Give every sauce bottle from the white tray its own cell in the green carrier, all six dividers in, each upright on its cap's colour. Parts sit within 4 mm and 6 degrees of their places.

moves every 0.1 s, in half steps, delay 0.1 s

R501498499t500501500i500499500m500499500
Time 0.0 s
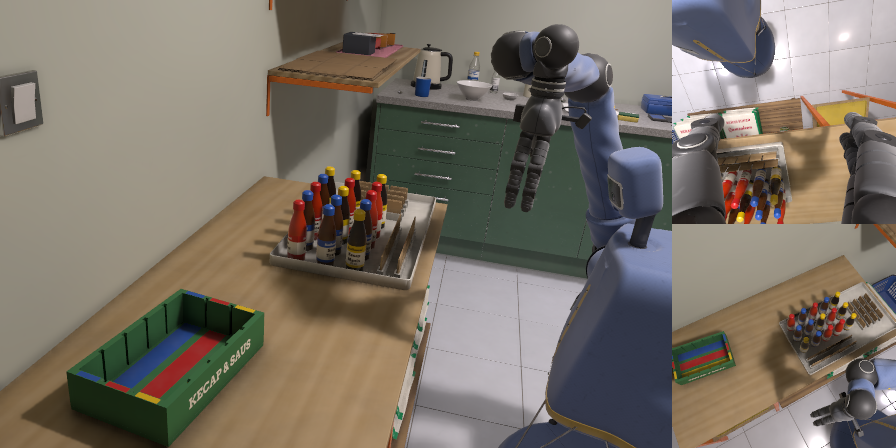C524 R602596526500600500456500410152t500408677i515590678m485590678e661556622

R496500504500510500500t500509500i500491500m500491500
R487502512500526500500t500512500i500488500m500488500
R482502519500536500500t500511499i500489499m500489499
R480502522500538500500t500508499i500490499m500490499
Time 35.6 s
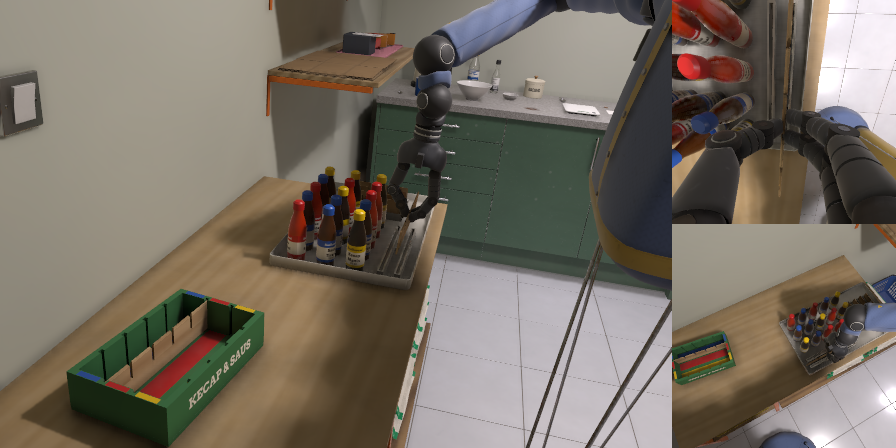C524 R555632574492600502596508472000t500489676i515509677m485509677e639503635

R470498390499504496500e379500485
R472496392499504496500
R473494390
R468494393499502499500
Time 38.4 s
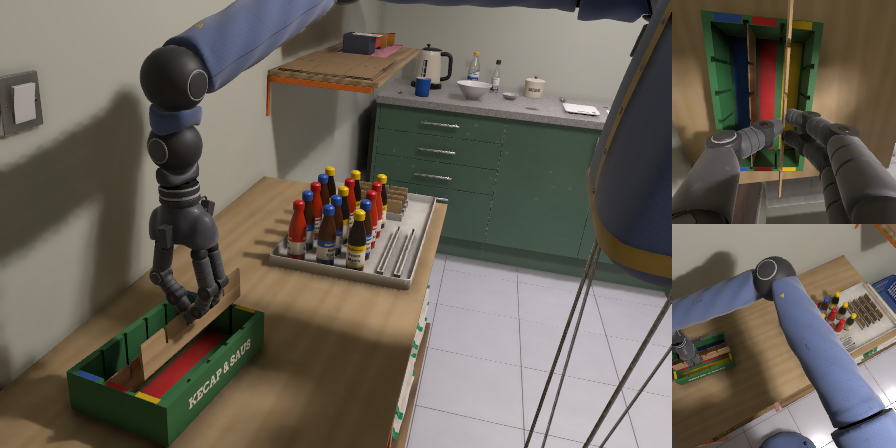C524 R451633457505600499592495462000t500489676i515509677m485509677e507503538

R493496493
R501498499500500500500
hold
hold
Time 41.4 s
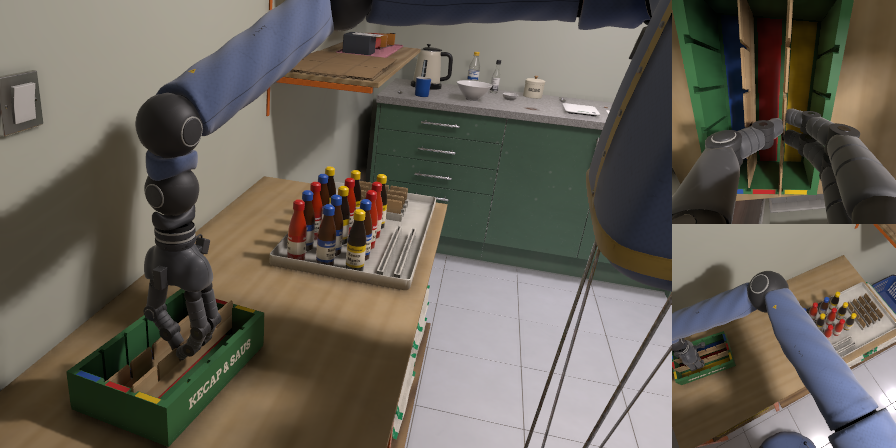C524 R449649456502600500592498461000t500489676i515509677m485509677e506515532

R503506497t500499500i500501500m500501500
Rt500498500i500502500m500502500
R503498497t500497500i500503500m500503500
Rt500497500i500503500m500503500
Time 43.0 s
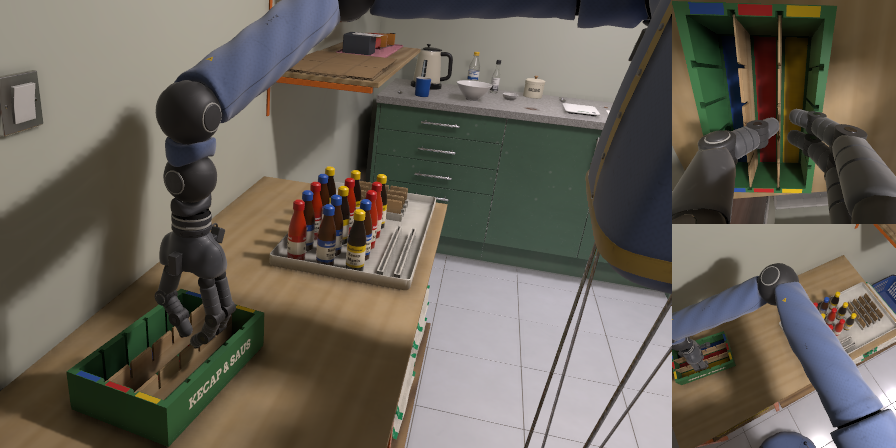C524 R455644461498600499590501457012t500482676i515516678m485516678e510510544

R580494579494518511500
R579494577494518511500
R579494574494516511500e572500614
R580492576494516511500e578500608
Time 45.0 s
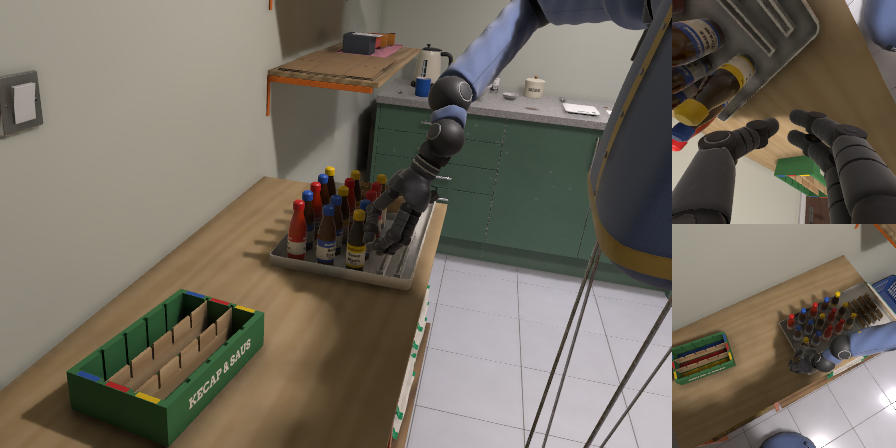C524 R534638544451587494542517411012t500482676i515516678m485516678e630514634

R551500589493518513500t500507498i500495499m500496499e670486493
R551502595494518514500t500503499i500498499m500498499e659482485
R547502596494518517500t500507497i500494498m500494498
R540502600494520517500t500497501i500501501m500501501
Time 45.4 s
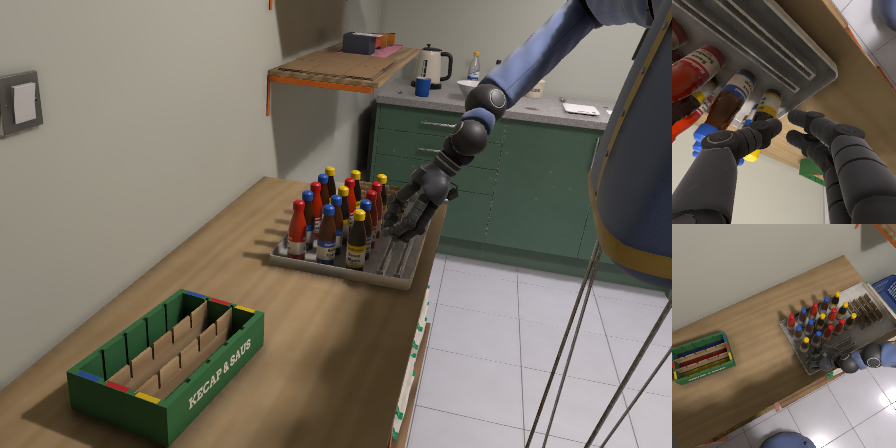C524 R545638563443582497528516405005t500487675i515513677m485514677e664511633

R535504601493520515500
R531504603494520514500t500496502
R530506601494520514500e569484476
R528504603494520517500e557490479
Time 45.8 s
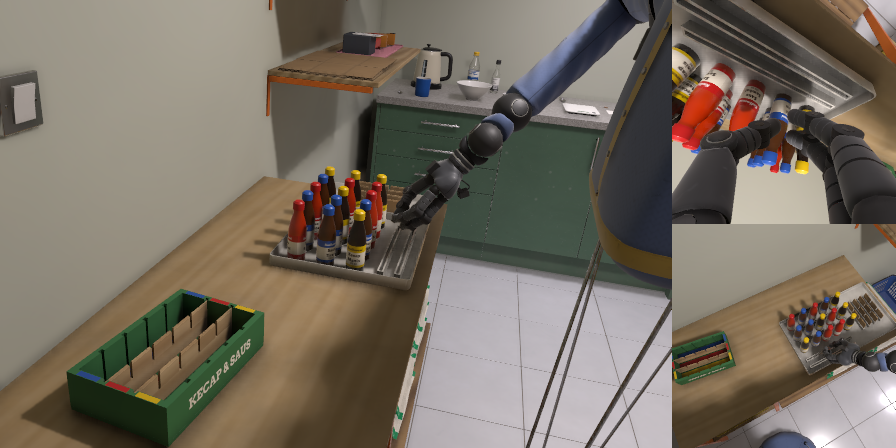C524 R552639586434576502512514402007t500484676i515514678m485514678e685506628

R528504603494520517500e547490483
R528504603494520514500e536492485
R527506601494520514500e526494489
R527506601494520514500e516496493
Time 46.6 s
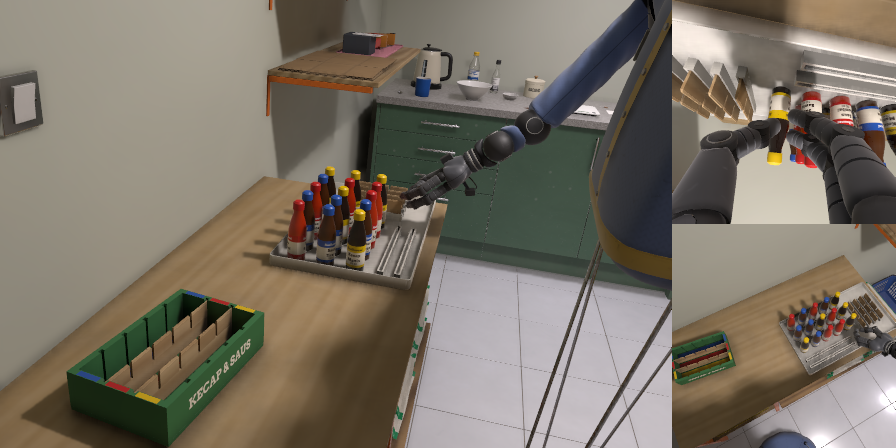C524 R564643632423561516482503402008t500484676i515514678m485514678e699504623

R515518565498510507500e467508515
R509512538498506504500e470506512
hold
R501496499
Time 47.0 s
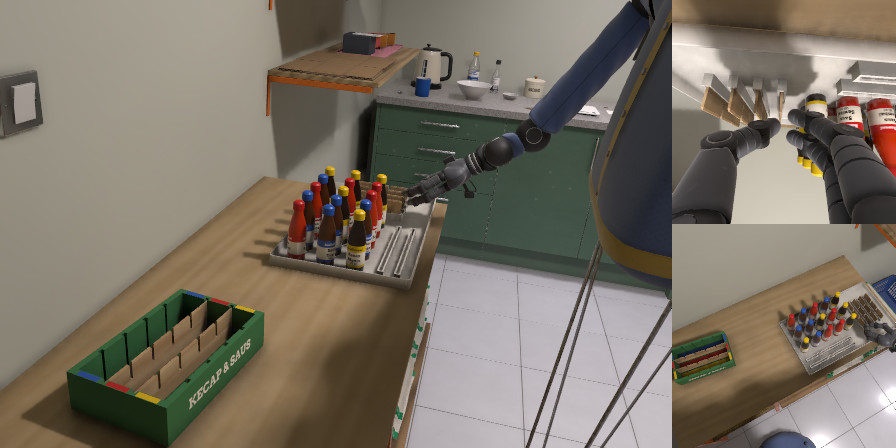C524 R567647647421557520475500403008t500484676i515514678m485514678e694505625

hold
hold
R496504498501502499500
R487516501501504499500
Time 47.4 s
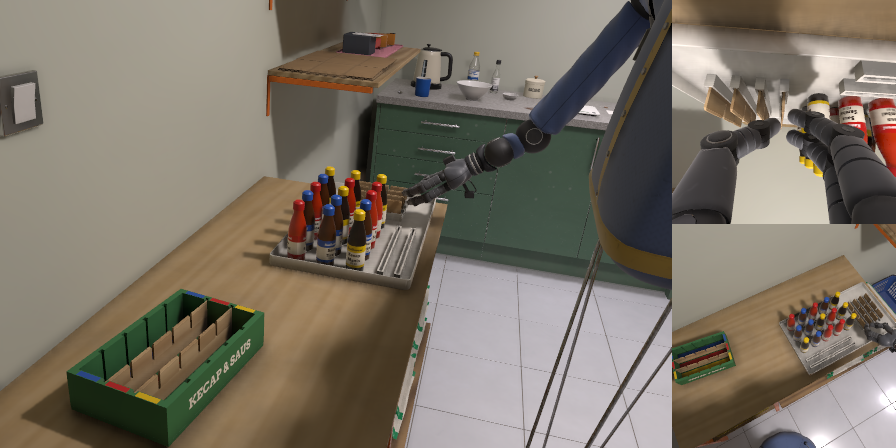C524 R567647648421557521475500403008t500484676i515514678m485514678e694505625

R479522504
R476524504
R476522504
R479520504i500499500
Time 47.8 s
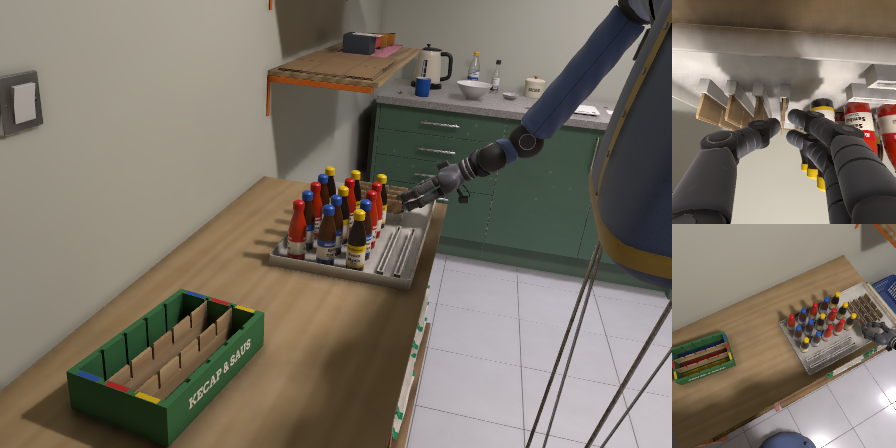C524 R563652649421558522473500404008t500484676i515514678m485514678e687507628

R486514502t500504500i500495500m500495500
R493504498
Rt500504500i500495500m500495500
Rt500499500i500499500m500499500
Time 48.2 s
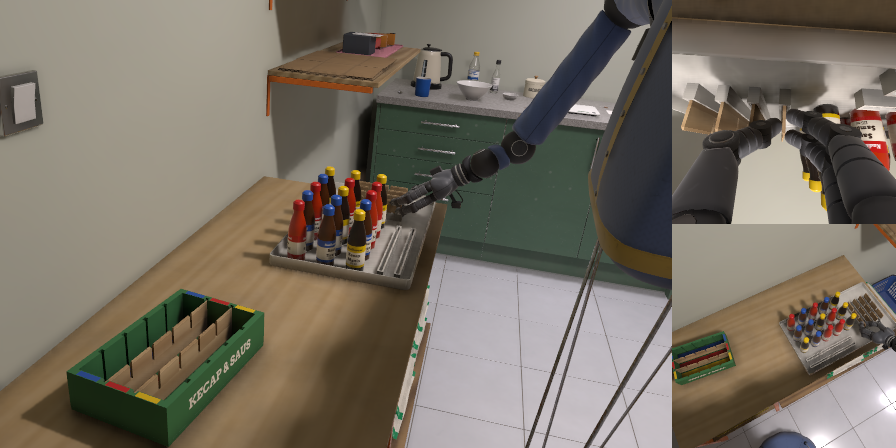C524 R560656650421558522473500404002t500487676i515511678m485511678e681510629

Rt500511495i500492496m500492496
Rt500521489i500484492m500484492
Rt500527485i500479489m500480490
R501482499
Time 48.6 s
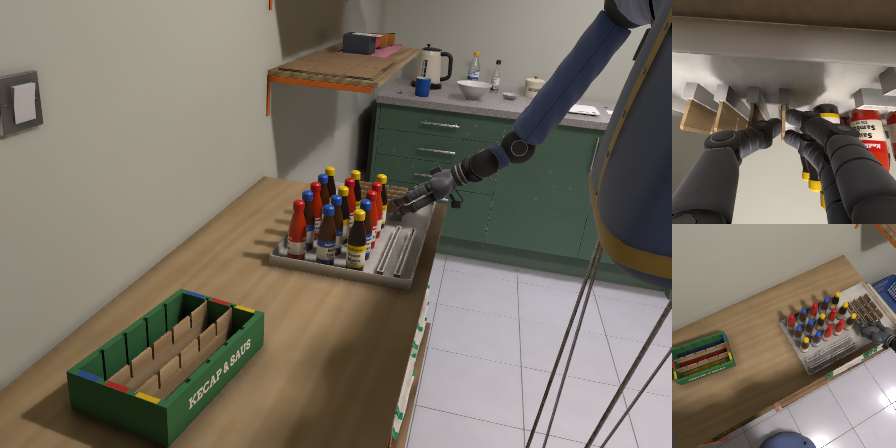C524 R560656650421558522473500404000t500488676i515509678m485509677e681510629

R503460497m500480490
R503440497
R503432497
R500422494
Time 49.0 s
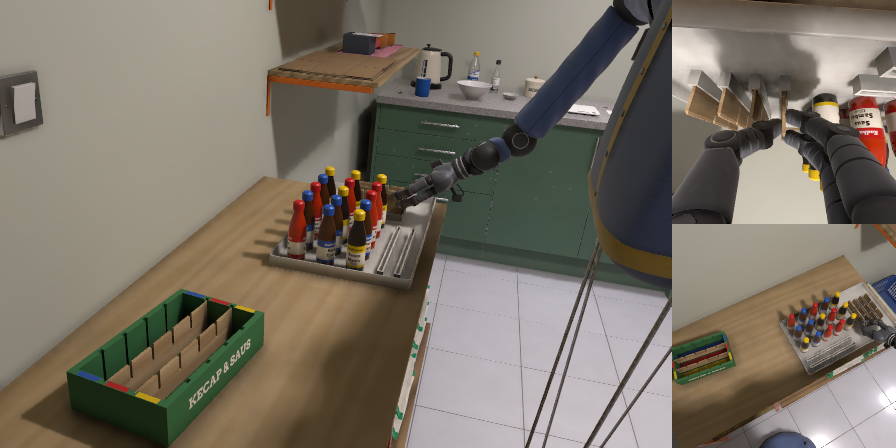C524 R560649650421558523473500404000t500489675i515509677m485509677e688507627

R499414490500498497500
R496402487499498493500
R495392483499498493500
R492392471499496490500
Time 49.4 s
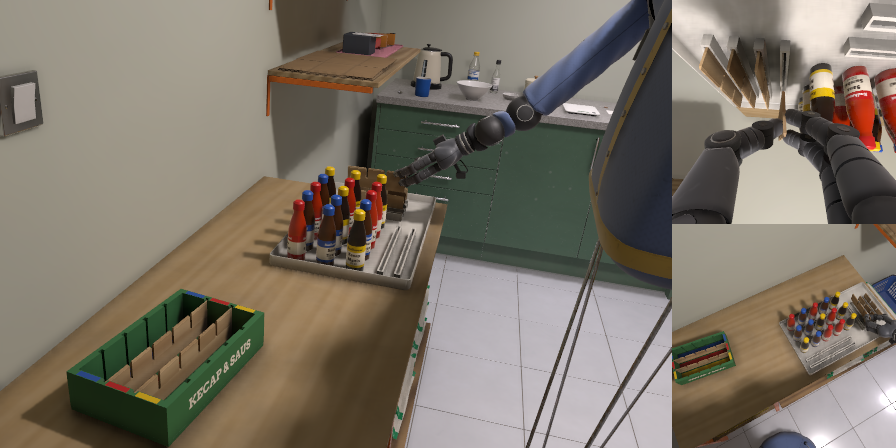C524 R559631648423560522473501404000t500489675i515509677m485509677e702501622

R488396456499496487500
R478412436499496484500
R470432419498494480500
R464450407498492477500
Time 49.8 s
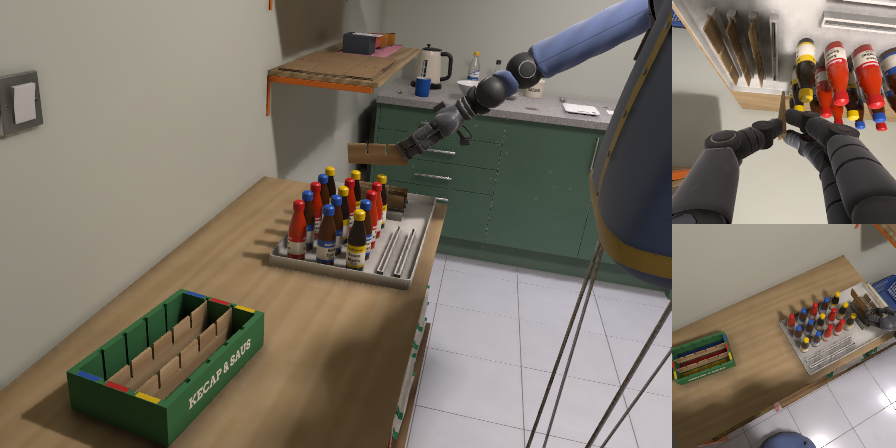C524 R557610639428566520476503403000t500489675i515509677m485509677e712495616

R462464399499494476500
R460472394499494476500
R459474393498492477500
R460474394496494476500
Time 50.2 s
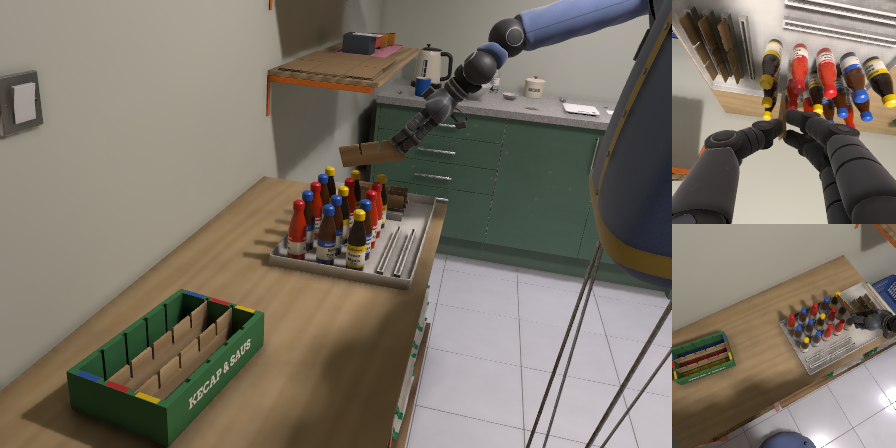C524 R549602619439578516481506402000t500489675i515509677m485509677e703496621

R460472394498494474500
R460472394498494474500
R460474394498494474500
R460476397499494476500e342520534
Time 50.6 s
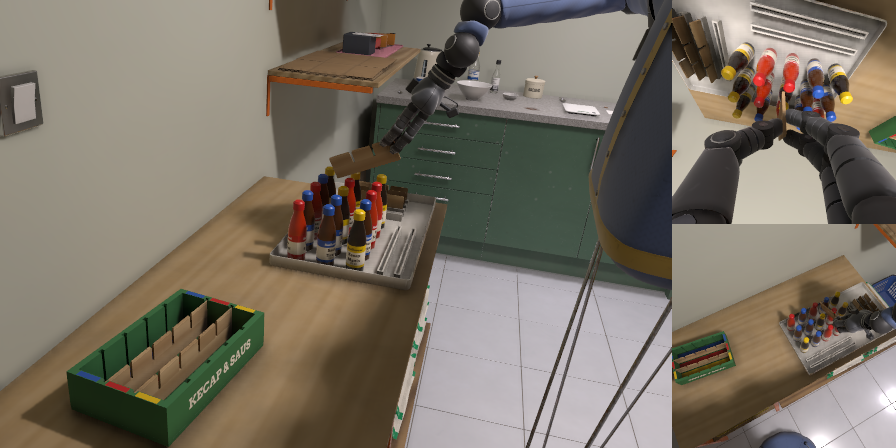C524 R542597597452587512487506401000t500489675i515509677m485509677e679502630

R462476399499494476500
R463474400499494476500
R467478407499496479500e346494503
R468484414498496480500e359482493
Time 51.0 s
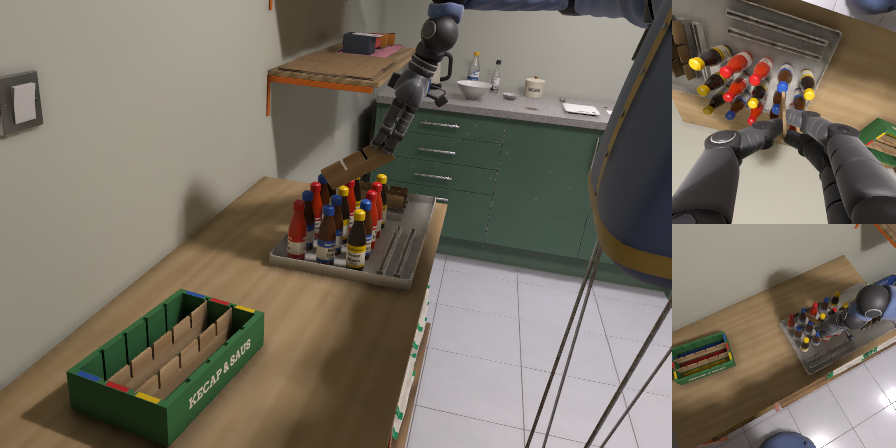C524 R534593577466594509493507401000t500489675i515509677m485509677e645505635

R468490417499494479500
R467498421498494477500
R464502424498494477500e365440468
R461512424498494474500e361444458
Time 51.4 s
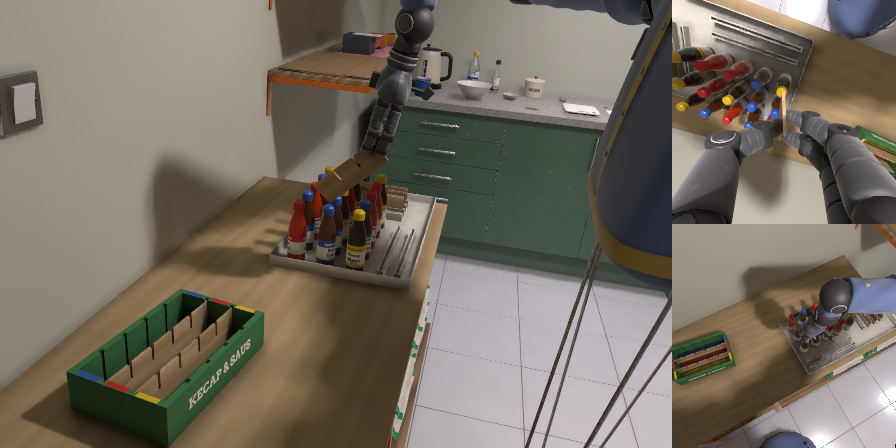C524 R527591560480598507498507400000t500489675i515509677m485509677e614499633

R460522423499494473500e363462451
R458532424498492472500e367482444
R454538428498490469500e366494434
R452546429497492467500e368500427
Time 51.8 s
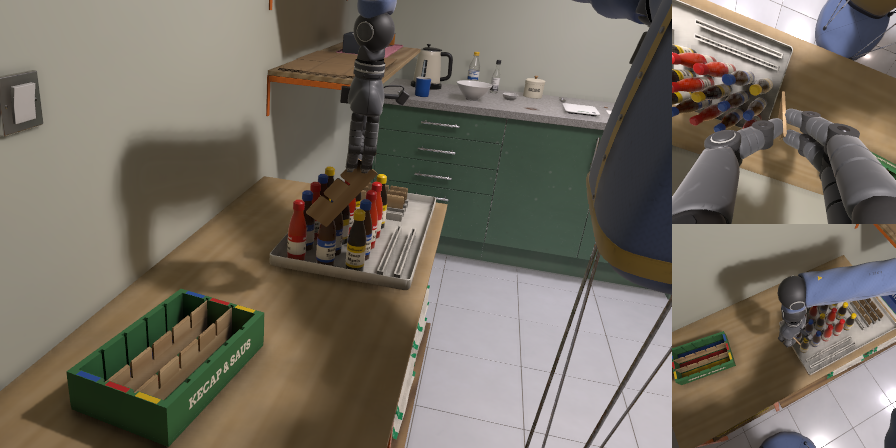C524 R519597544500600505504505400000t500489675i515509677m485509677e582490622

R452552429498492466500e368512416
R452550429497490467500e375510409
R455554432498490469500e382516402
R455548435498492472500e390510395
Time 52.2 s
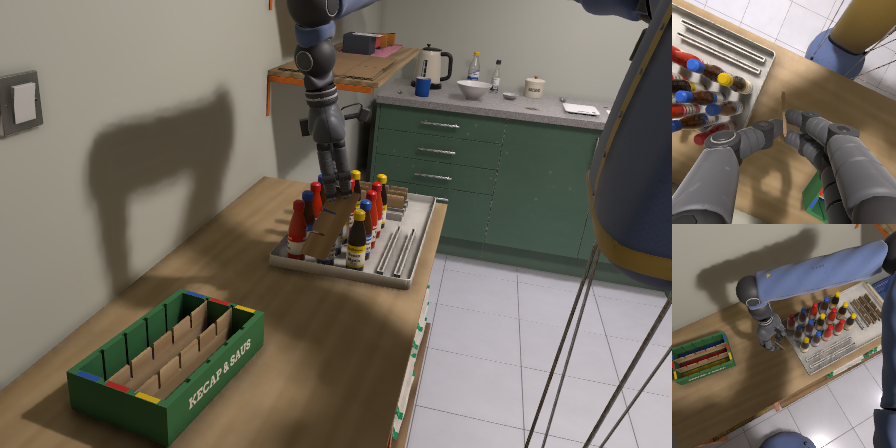C524 R509608530525597504512501401000t500489675i515509677m485509677e553491604

R459546437498492472500e397514391
R459544439498492474500e405510388
R462546442498494474500e411516380
R465538448498494477500e421510379
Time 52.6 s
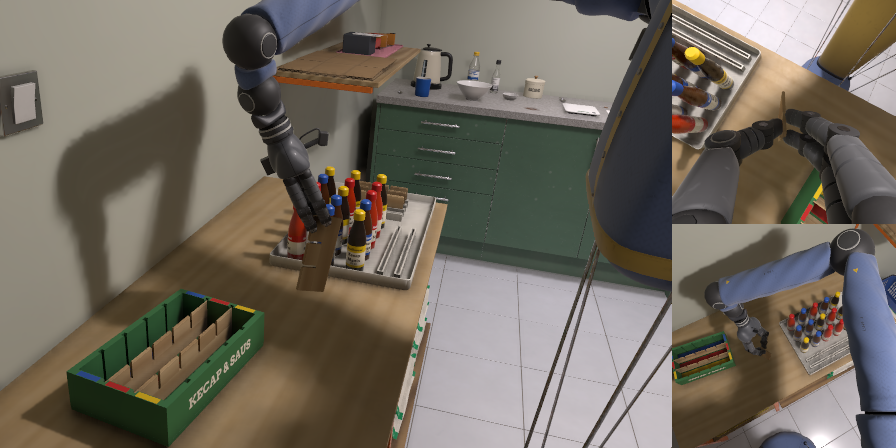C524 R499619517545589505518496402000t500489675i515509677m485509677e530493580

R472532455499494482500e434504386
R484518471502496490500e460502428
R496506487e484504468
hold
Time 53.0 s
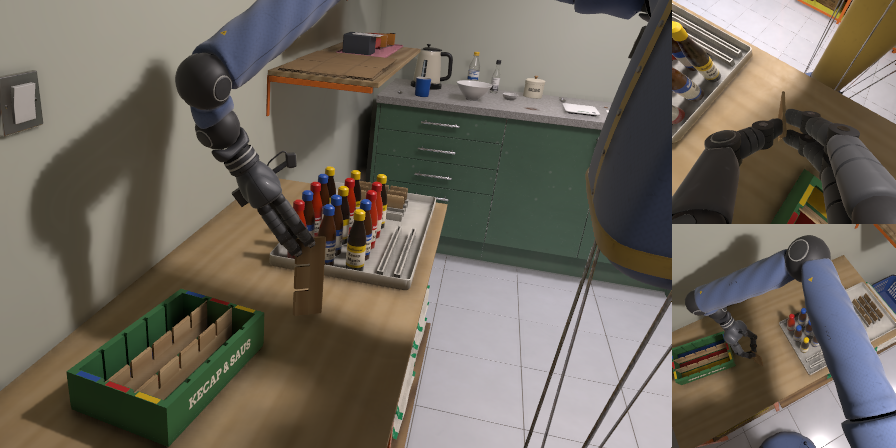C524 R493626509558582506521493402000t500489675i515509677m485509677e516494558

hold
hold
hold
R500498494500500500500
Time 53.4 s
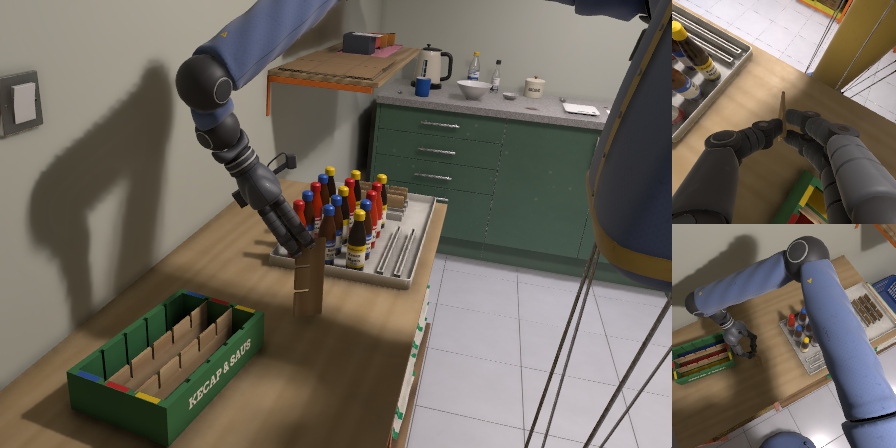C524 R493626509557582506521493402000t500489675i515509677m485509677e516494558

hold
R502498496
hold
hold
hold
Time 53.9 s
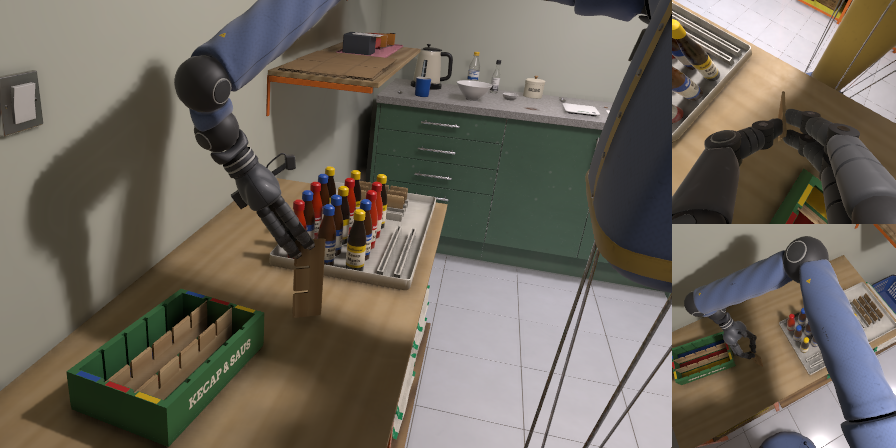C524 R493626508557582506521493402000t500489675i515509677m485509677e515494558

R503500497503504500500e496498493
R504504499504506502500e497498494
R504506499504506502500e496496490
R504506499e495492489
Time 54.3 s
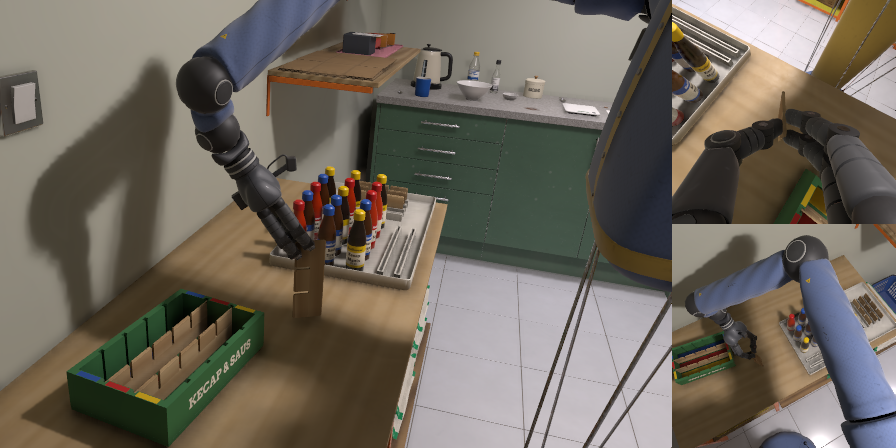C524 R493627509557582506518495402000t500489675i515509677m485509677e515493558

R503504497e493492484
R503502497t500524487m500479489e493490484
R502504496e493490484
R501504499e493490484
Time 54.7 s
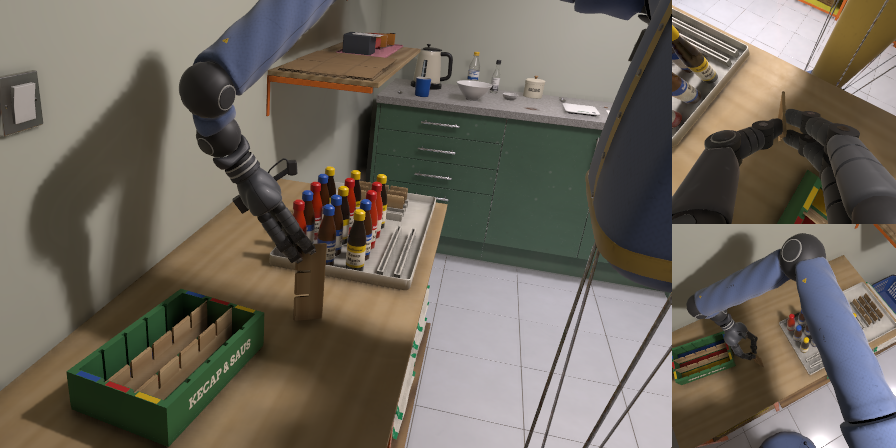C524 R494629508557582506517495402000t500489675i515509677m485509677e515491555

R501504499e495498489
R501504499e496504493
R502506496
R502506496
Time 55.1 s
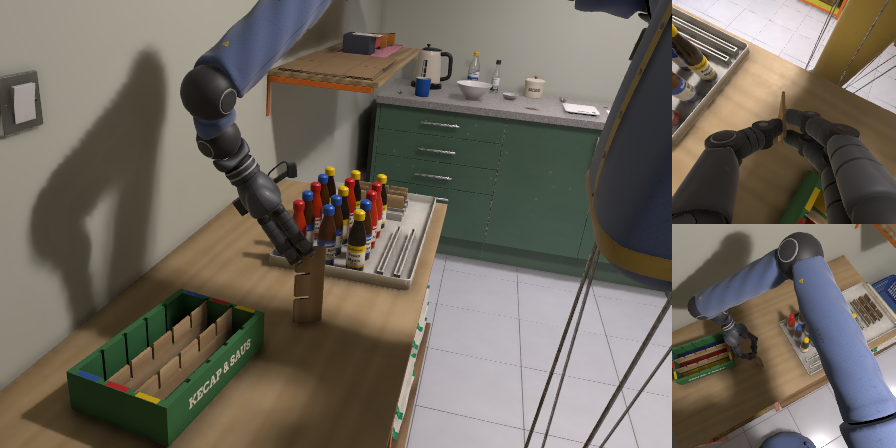C524 R493630509557582506517495402000t500489675i515509677m485509677e514489554

R501496499
R503496497
hold
hold
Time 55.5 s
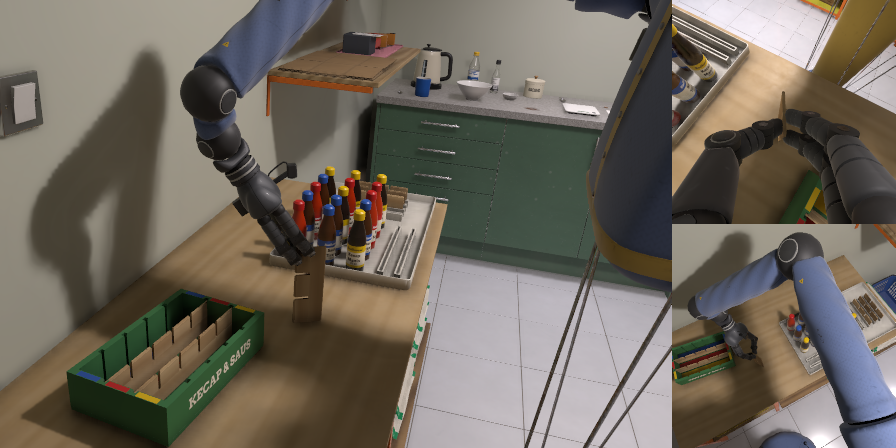C524 R494630509557582506517495402000t500489675i515509677m485509677e514489554

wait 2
R502498496t500520490i500484492m500483492
R500500497t500508497i500494498m500493498
R500502497t500499500i500501500m500501500
R503502497t500498500i500502500m500502500
R506506500497500508500t500497500i500503500m500503500
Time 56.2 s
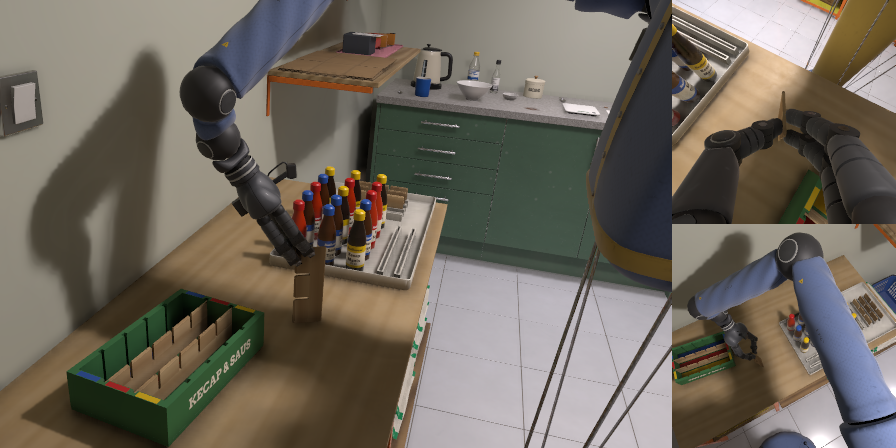C524 R493630509557582506517495402000t500488676i515510678m485510678e514489553

R507506502495500518500t500497500i500503500m500503500
R511504503494500528500
R513506502493500534500i500503500m500502500
R513506502492500538500t500499500i500503500m500502500
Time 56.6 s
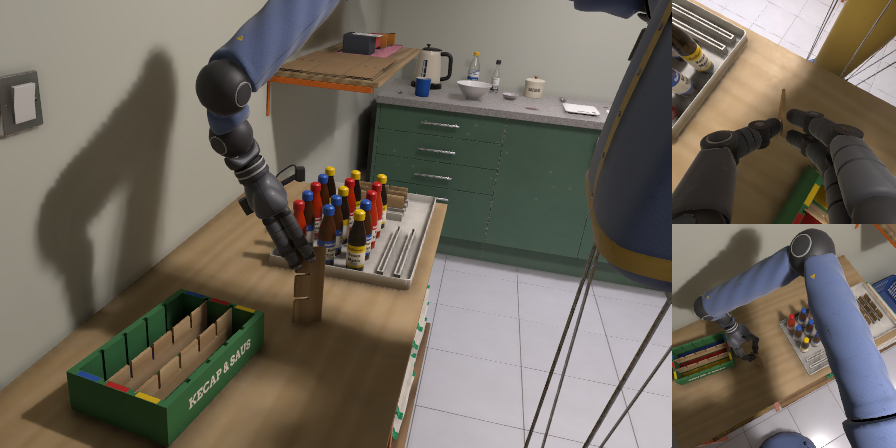C524 R494632509547588504518494402006t500485676i515513678m485513678e519488563

R513508502489498538500t500498500m500502500
R511508500489498538500
R511508500491500537500m500501500e559502577
R513508499491500537500t500499500e564518580
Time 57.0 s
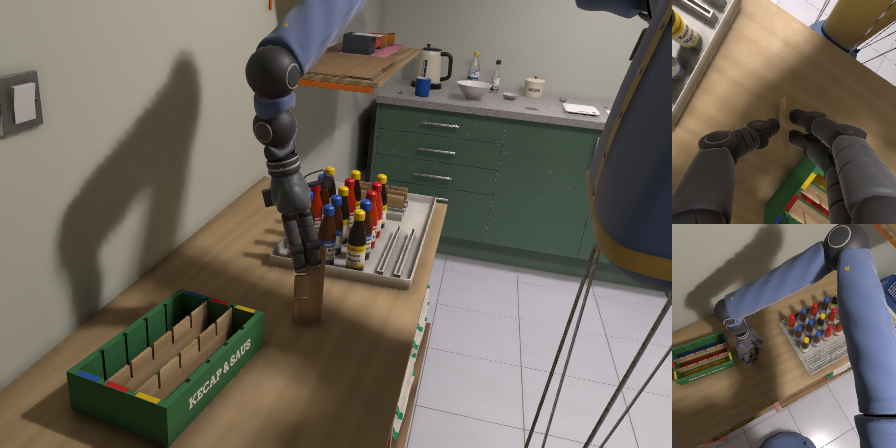C524 R496635509521598498521494402010t500483676i515516678m485515678e531487581

R514508500490500539500t500500501e578548591
R513510502490500539500t500500501e580554587
R513510505489500538500e577546576
R511510500489498538500e582544572
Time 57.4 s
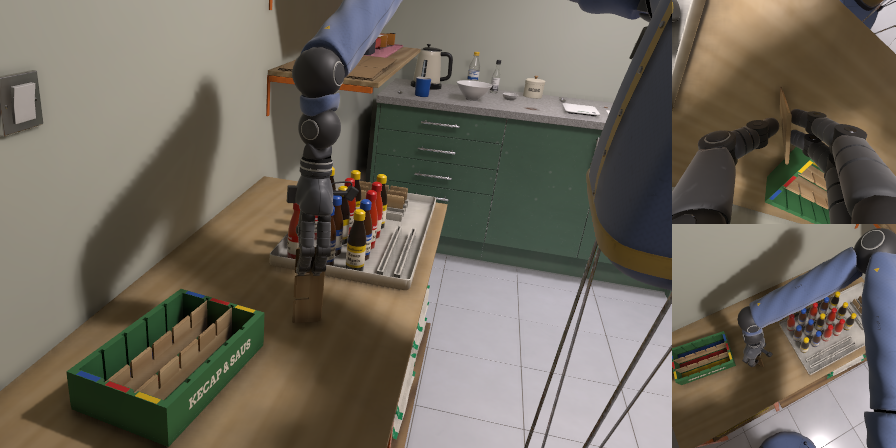C524 R498637510494599492522493403011t500482677i515516678m485516678e545493597

R513512499492498538500
R511508500492498538500
R513512499489498538500
R514514500489498538500
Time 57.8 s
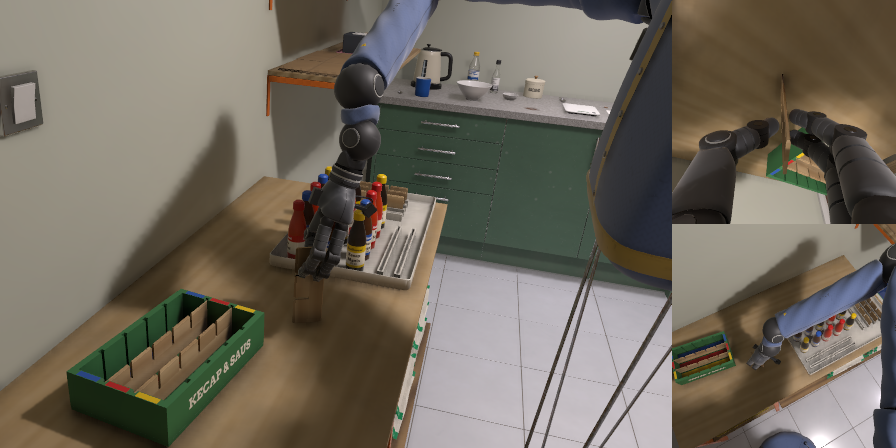C524 R499639510467593486525494403011t500482677i515516678m485516678e561503610

R514514500490500539500
R513514502490500539500e616582550
R511514500489498538500
R511514500489498538500
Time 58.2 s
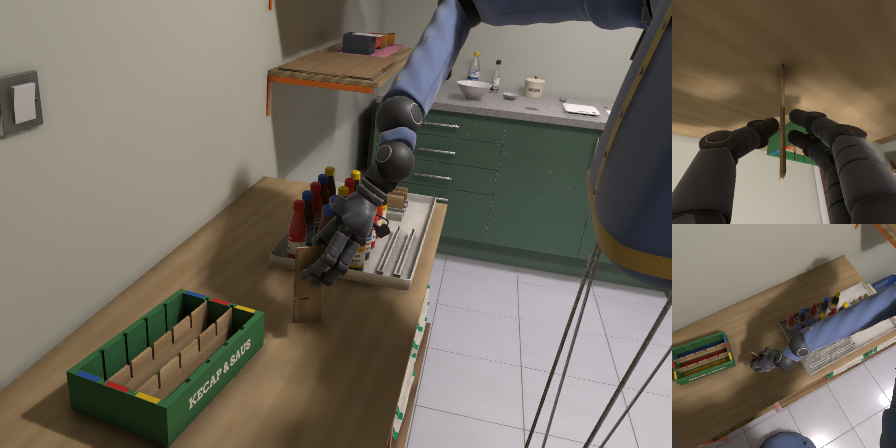C524 R501641510444580480526494404011t500482677i515516678m485516678e582518621

R511514500490498539500
R510516502490498539500
R510516502490498542500
R510516499490498542500e548588487
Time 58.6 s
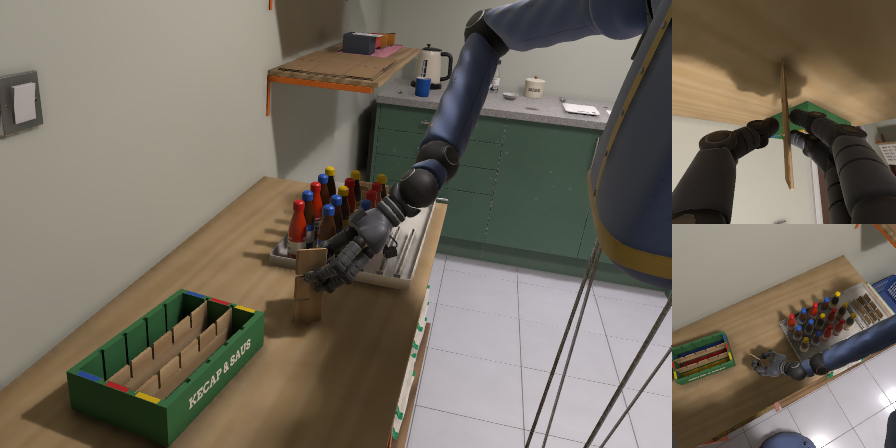C524 R502644511426562475528495404011t500482677i515516678m485516678e600536625

R510518502490500542500e534584481
R510516499490500542500e528582477
R511518500490500542500
R511516497493500537500e528576474
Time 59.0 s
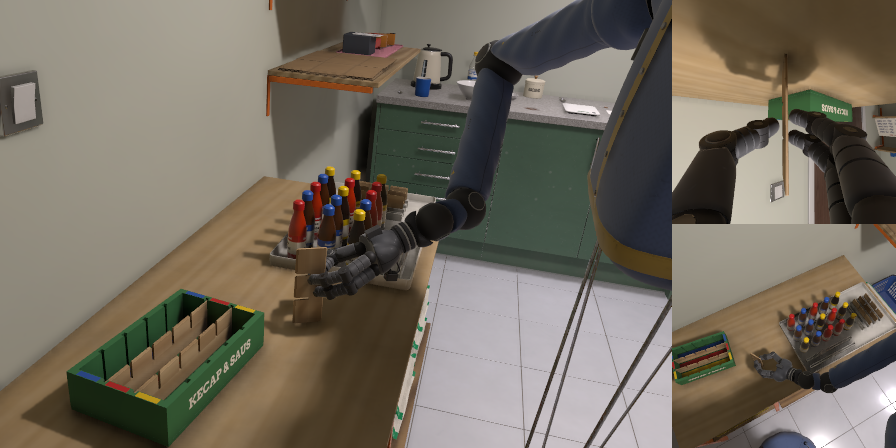C524 R504646511412537471530497405011t500482677i515516678m485516678e608552621

R510512496495500527500e535564478
R507506496497500517500e529540487
Re514518495
R500498497
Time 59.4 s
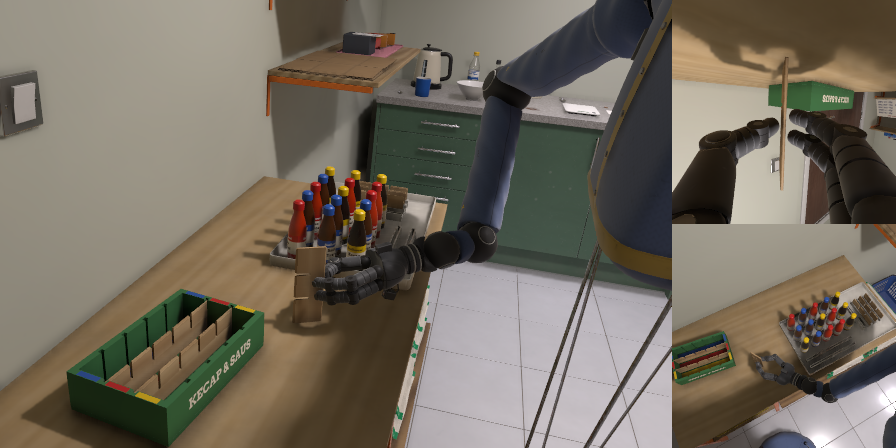C524 R505648512406519470530499405011t500482677i515516678m485516678e613565617

hold
hold
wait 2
R501498499
hold
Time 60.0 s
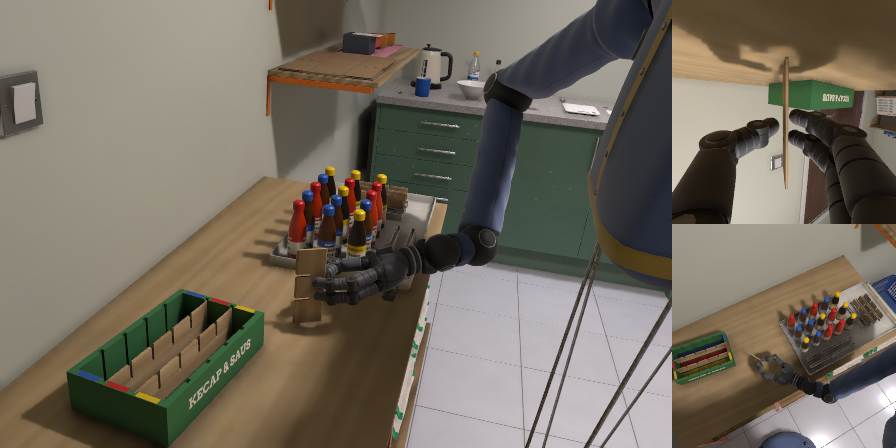C524 R505648512406517470530499405011t500482677i515516678m485516678e614566616

R501498499
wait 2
R506498497
R510498496
R511498497
R511498497t500505500i500496500m500497500
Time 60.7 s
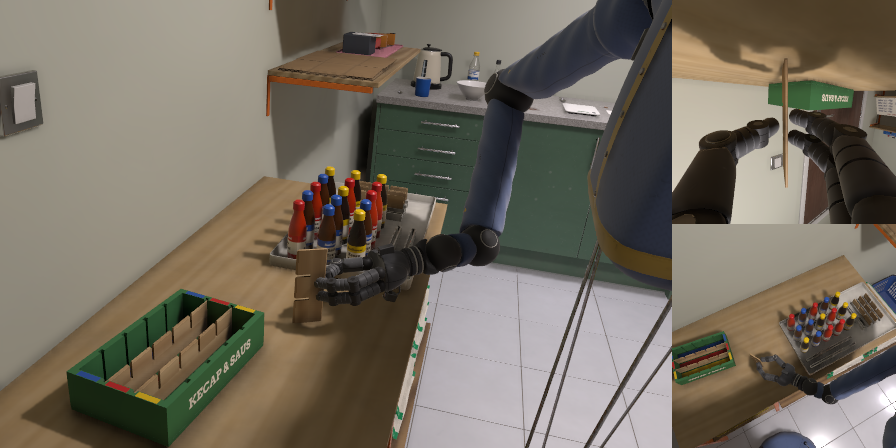C524 R506649512406517470530499405011t500482677i515516678m485516678e614566617

Rm500496500
R503500497t500505500i500496500m500496500
Rt500505500i500495500m500496500
Rt500502500m500496500
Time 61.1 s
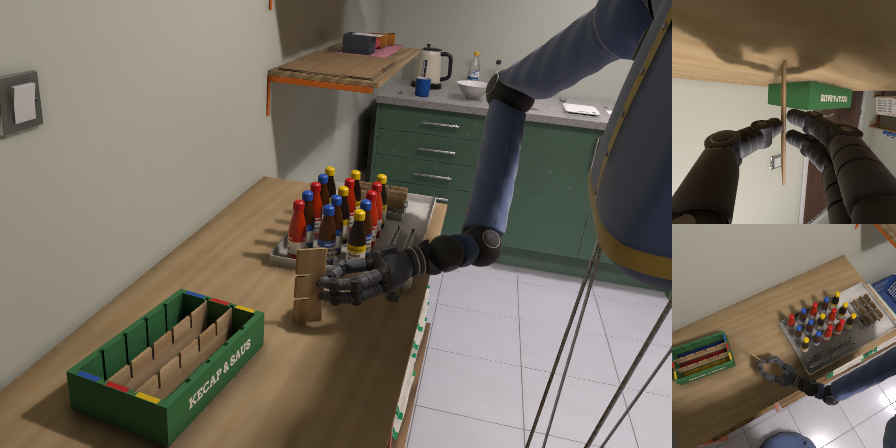C524 R507649512406517470530499405003t500487677i515512678m485513678e615566617

Ri500499500m500499500
Rt500511495i500493497m500493497
R502494496t500522489i500485493m500485493
R502474496500500497500t500528483i500479489m500479489
R497452494500502492500t500527485
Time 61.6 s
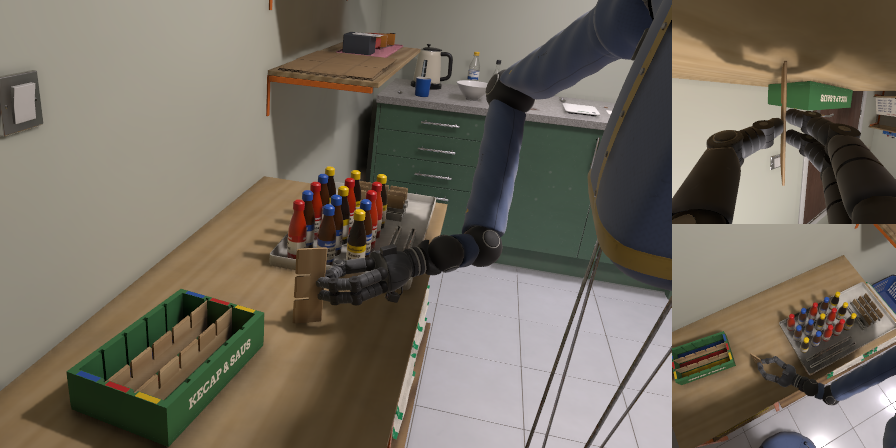C524 R507649512406517470530499405000t500490676i515510678m485511678e615566617

R485442484499506482500i500479490m500479490e492454521
R474446470499508473500e473454515
R463452461499510467500e457456510
R459460456497510465500e442454505
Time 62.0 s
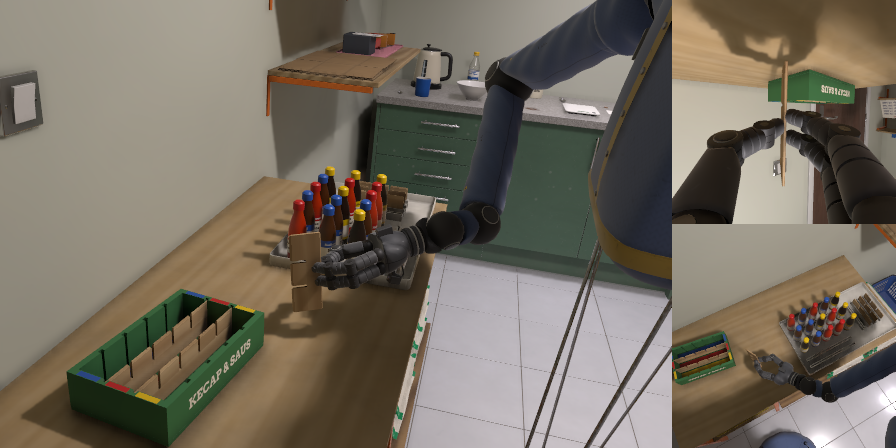C524 R504639509408529473526495404000t500490676i515510678m485511677e613559620

R457462452497510462500
R460464455498510463500
R466468464499510470500
R474474472501508475500
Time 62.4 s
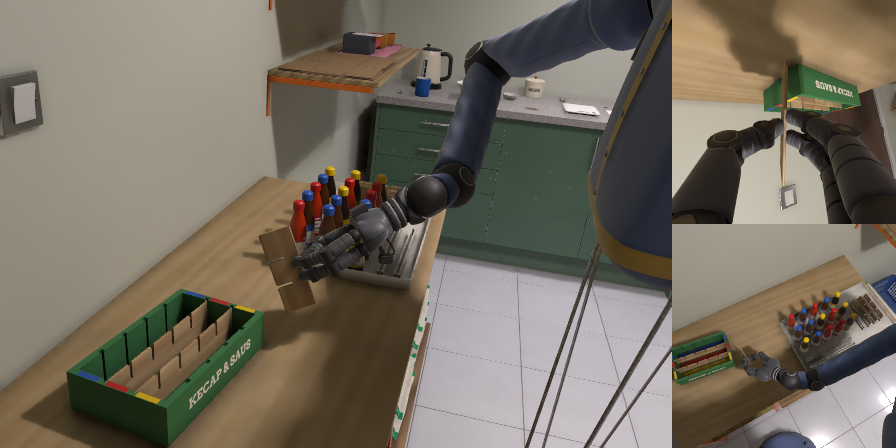C524 R495632500417551479516486402000t500490676i515510678m485511677e598549619

R477476472499506476500e424426492
R475478474498506477500e417424485
R475480474498506477500e414430476
R475482474499506476500
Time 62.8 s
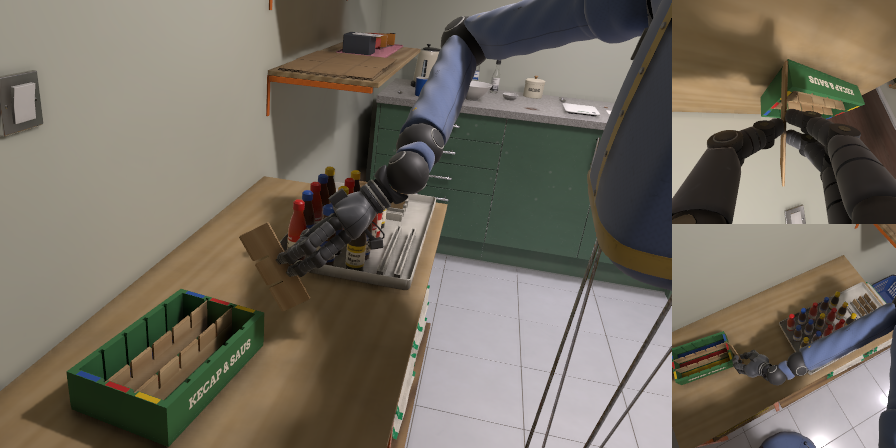C524 R490627494425564483508483402000t500490676i515510678m485511677e581537617

R474482472501506475500
R466484467501506472500
R459484459499508467500
R452486449500512465500
